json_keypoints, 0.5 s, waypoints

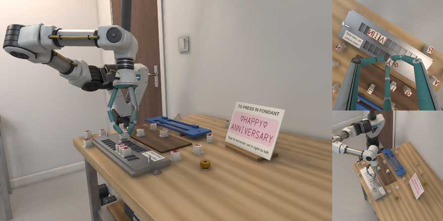R 589 -221 63, 15 -11 -98, -99 -6 -14, 25, tips 0 -19 200, 17 9 200, -17 9 200. Camera 1302 -502 268, -84 52 -19, 53 85 -4
{"arm": {"points": [571.6, -207.7, 181.3, 611.5, -220.1, 66.5, 566.7, -222.8, 60.2], "thumb": [0.0, -18.6, 199.9], "index": [17.0, 9.2, 199.8], "middle": [-17.0, 9.1, 199.9]}}

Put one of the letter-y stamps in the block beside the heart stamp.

{"arm": {"points": [570.6, -207.8, 171.8, 608.9, -219.8, 56.6, 565.8, -222.4, 50.8], "thumb": [0.0, -18.8, 199.9], "index": [15.6, 8.8, 199.5], "middle": [-15.3, 8.5, 199.7]}}
